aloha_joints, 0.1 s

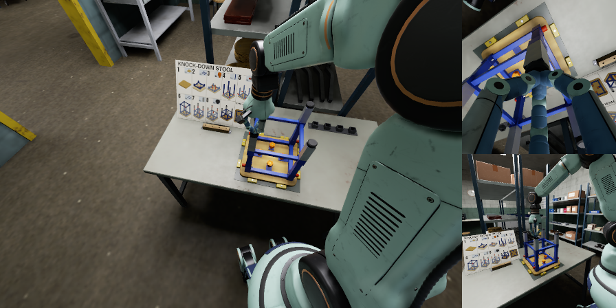R joints -3 9 108 0 55 -3, 421 28 321, 0 2 -100, 100 10 0, 0, tips 0 -4 146, 4 4 146, -6 3 146. Torso joints 267. Base. Camera 40 195 783, 54 -12 -84, -21 -98 0
[-0.056, 0.150, 1.886, 0.009, 0.958, -0.048, 0.00, 0.000, -0.004, 0.146, 0.004, 0.004, 0.146, -0.006, 0.003, 0.146, 0.267, 0.000, 0.000, 0.000]

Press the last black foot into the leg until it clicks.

[-0.059, 0.137, 1.875, 0.005, 0.988, -0.044, 0.11, 0.000, 0.001, 0.139, -0.008, -0.004, 0.133, 0.006, -0.004, 0.134, 0.267, 0.000, 0.000, 0.000]
